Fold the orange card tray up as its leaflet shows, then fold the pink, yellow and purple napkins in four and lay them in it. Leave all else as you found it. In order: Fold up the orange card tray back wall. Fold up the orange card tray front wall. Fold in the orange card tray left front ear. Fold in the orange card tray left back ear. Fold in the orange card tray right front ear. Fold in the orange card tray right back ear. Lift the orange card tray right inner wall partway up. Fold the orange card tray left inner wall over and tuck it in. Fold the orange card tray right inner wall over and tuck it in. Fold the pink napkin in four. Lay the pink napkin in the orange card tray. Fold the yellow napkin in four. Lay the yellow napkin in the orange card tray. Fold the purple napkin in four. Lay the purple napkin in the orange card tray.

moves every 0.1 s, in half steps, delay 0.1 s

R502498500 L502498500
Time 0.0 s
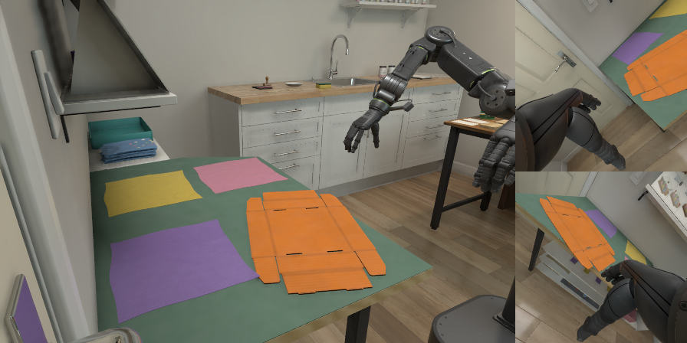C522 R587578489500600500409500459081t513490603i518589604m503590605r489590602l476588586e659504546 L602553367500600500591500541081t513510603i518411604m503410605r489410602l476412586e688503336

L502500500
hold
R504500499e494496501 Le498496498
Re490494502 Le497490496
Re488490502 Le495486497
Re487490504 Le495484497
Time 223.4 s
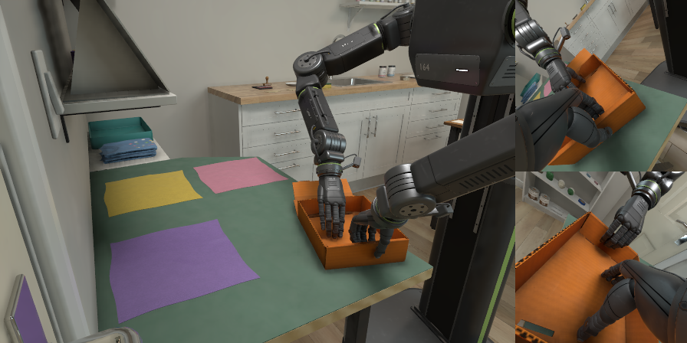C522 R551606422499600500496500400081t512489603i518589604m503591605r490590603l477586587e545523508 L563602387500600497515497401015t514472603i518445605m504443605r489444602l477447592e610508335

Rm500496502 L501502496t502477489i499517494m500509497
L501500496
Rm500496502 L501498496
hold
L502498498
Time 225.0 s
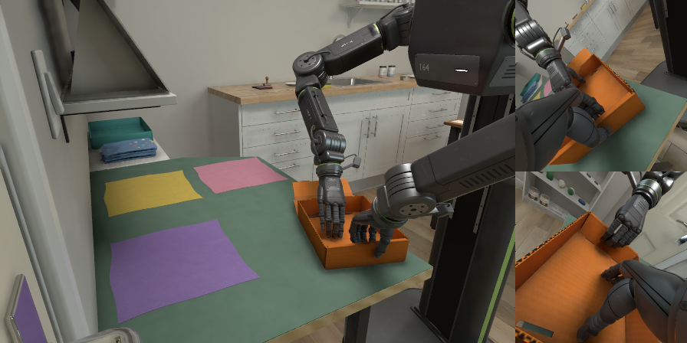C522 R551606422499600500496500400081t512489603i518589604m503590605r490590603l477586587e545523508 L563602387501600497516497401015t514472603i519445605m503444605r489445602l477447592e610508334

L500506510488500498500t500501500i500498500m500498500r500498500l500498500
L500508510488500498500t500500499i500497500m500497500r500497500l500497500
L499510506487500496500e478498512
L499512504487500496500m500498500e482504511
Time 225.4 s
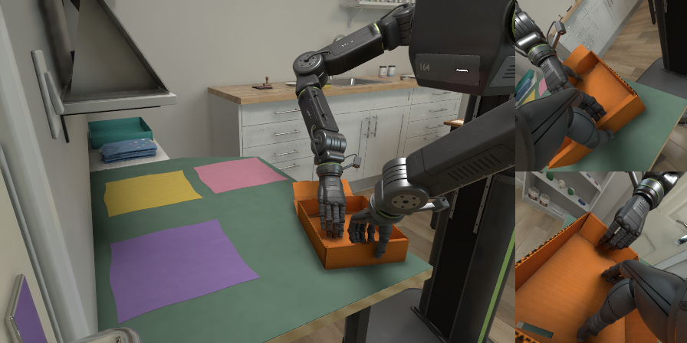C522 R551606422499600500496500400081t512489603i518589604m503589606r490590603l477586587e545522508 L563602388502599490516490402022t513477604i518442605m503442605r489443602l477446592e606505336

L501512504488500498500t501496499e487504508
L500508502
Rm499496501 Lt500499500i499500500r500501500l500497500
Lt500494500i499503500m500501500r500503500l500499500
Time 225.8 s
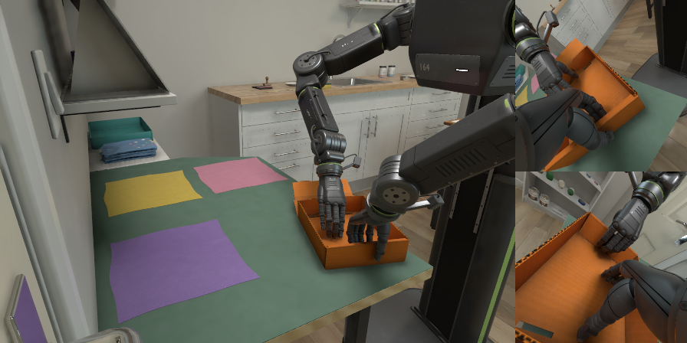C522 R551606422499600500496500400081t512489603i518589604m503589606r490590603l477586587e546522508 L563604388503598483516483403025t513478604i518441605m503440605r489442602l477444592e603506337

Lt501488498i499506499m500503500
Lt501483495i500509498m500505499r500501500
Lt501487496i500506498m500503499r501501500
Lt500490497i500505499l500502500
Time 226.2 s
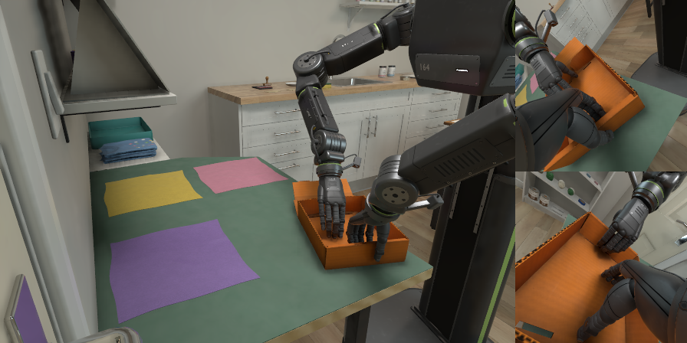C522 R551606422499600500496500400081t512489603i518589604m503589605r490590603l477586587e546523508 L563604388503598482516482403022t513476604i518443605m503441605r489443602l477443592e603506338

hold
Rm499497502 L500500502t502480493i499510498m500505499r500503499
L502500500t503470487i499515495m500508498r500504499
L502500498
L502500498i500515495
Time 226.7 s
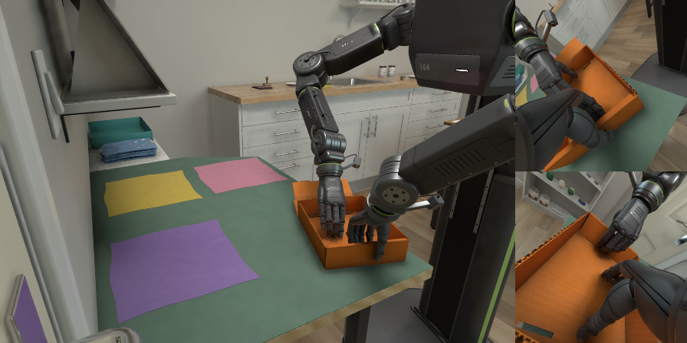C522 R551606422499600500496500400081t512489603i518589604m503590605r490590603l477586587e546522508 L563604388503598483515482403020t513475604i517444605m503442605r490444602l477445592e603506337

L502498498m501509498
Rm500497502 L501498496m501509497
L501498496r500504499
L501498496
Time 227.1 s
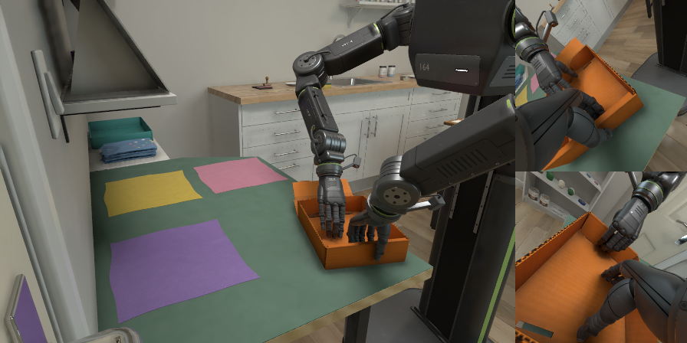C522 R551606422499600500496500400081t512489603i518589604m504590605r490590603l477586587e546522508 L564604387503598483516483403017t513473603i518444605m503442605r490444602l477445592e604506337

L502496498
Rm499497502 L502496498
Lt503475488i499517495m500509497r500505499l500502500
hold
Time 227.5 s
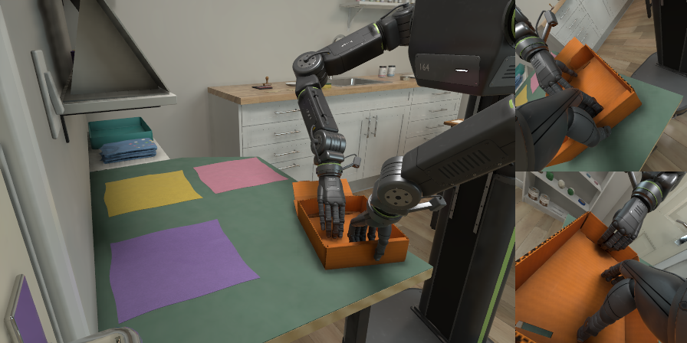C522 R551606422499600500496500400081t512489603i518589604m504589605r490590603l477586587e546523508 L564604386503598483515482403012t513469603i518445604m504444604r489445602l477445592e604506337

hold
Lt503475488i498515494m500508498r500504499l500503500
Li498514494r500504499
Lt503476488
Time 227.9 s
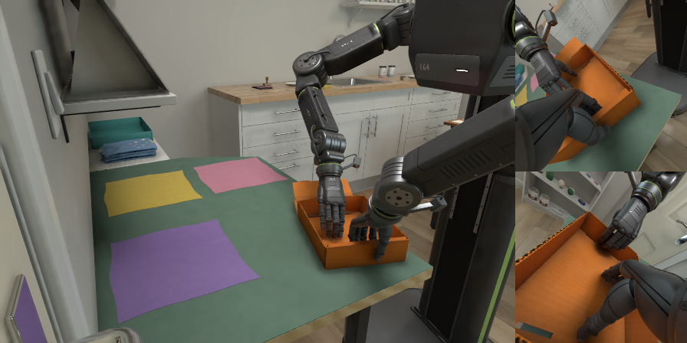C522 R551606422499600500496500400081t512489603i518589604m504589606r490590603l477586587e546522508 L564604386503598482516482403005t513467602i518450604m503449604r489449601l476448592e605506337

Rm499498501 Lt504475488i499514495m500506498r501502500l500502500
hold
hold
Lr500503499
Rm499498502
Rm499499502
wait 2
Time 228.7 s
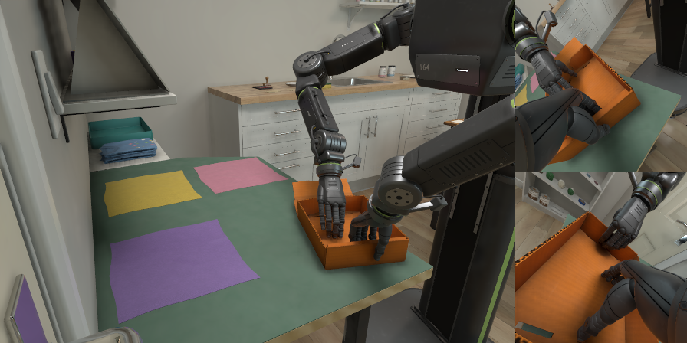C522 R551606422499600500496500400081t512489603i518589604m503589605r490590603l477586587e546523508 L564604386503598482515482403005t513467603i517450605m503449604r489449601l476450592e605505337

hold
L498500502
L498502502
L499504504
Rm499499501 L499506504
L500508502
L500508502
L500508502
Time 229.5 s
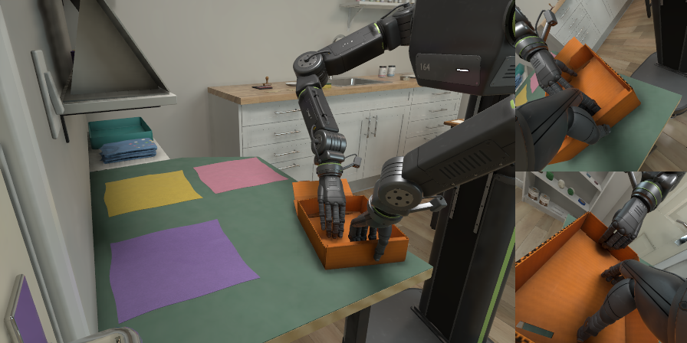C522 R551606422499600500496500400081t512489603i518589604m503590605r490590603l477586587e546522508 L564604386503598482515482403004t513467603i517451604m503450604r490450601l476450592e604506337

L500510502
hold
hold
L500510502
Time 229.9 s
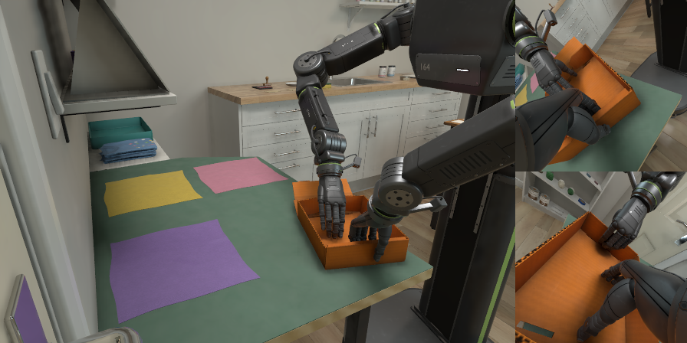C522 R551606422499600500496500400081t512489603i518589604m503590605r490590603l477586587e546522508 L564604386503598483515482403004t513467603i517451604m503450604r490450601l476450592e604506337

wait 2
L500508500t503479490i500509496m501504498r500501500
L500506500t502483493i501507498m501503499r500500501
Lt502486494i501505498m501502499
L500504500t501488495i500504498
Lt501489496i499504499m500502499r500502499
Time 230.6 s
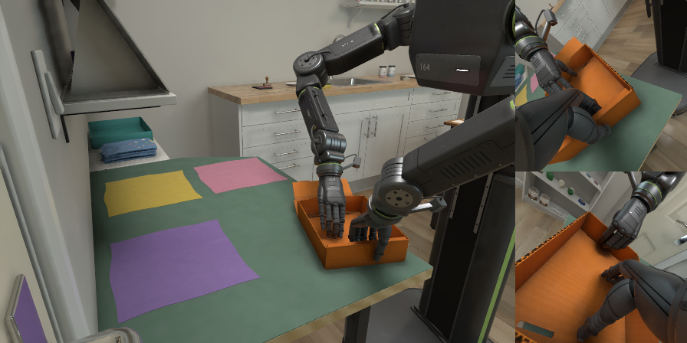C522 R551606422499600500496500400081t512489603i518589604m503590605r490590603l477586587e545522508 L564604386503598483515482403005t513468603i518450604m504450604r489449602l476450592e604506337

Lt501490496i499503499
Lt501491497m500501500
Li500503499r500501500
Rm500498502 Lt501491497
